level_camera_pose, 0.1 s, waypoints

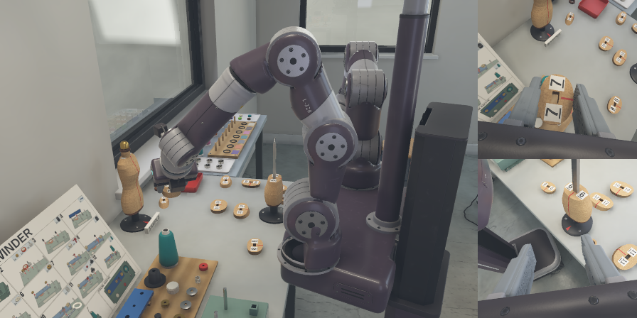R 255 533 1293, -54 65 -54, -70 2 72, 60. L -178 461 893, -25 71 66, 94 2 34, 42. Base. Camera 756, -1 41 91, 100 3 0
R564633573446565446430502572060 L456615473475571566594502534042 B500500500

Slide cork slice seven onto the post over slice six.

R564633573447565445429501571060 L462614481474570566593501536032 B501500500
